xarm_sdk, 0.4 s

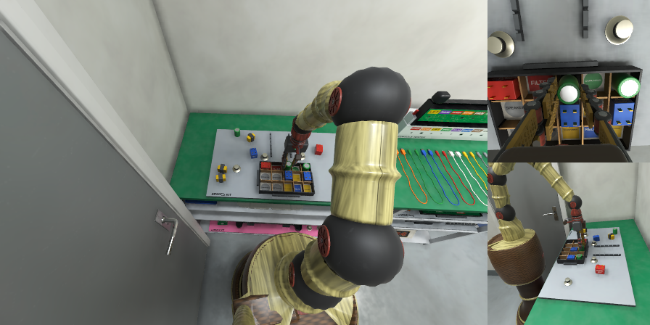R 520 -129 930, 0 1 -100, -21 -98 -1, 34. Base. Camera 47 178 1736, 53 -9 -84, -16 -99 0
arm.set_servo_cartesian([520.4, -128.8, 929.9, -179.7, -0.1, -12.0])
arm.set_gripper_position(216)
base.move(0.0, 0.0, 0.0)

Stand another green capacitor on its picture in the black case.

arm.set_servo_cartesian([520.1, -128.9, 918.8, -179.6, -0.1, -12.0])
arm.set_gripper_position(313)
base.move(0.0, -0.1, 0.0)
